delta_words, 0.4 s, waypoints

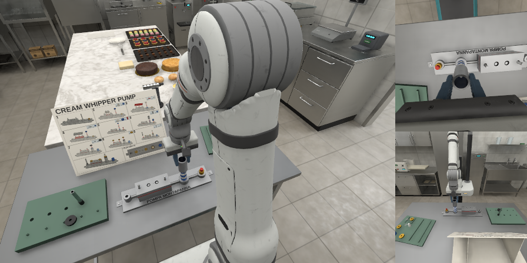R -57 568 447, 0 100 0, -93 0 -37, 34. Base. Camera 715, 0 68 73, 100 0 0

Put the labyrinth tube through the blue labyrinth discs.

R down 10 away 1 tipaway 0 close 9
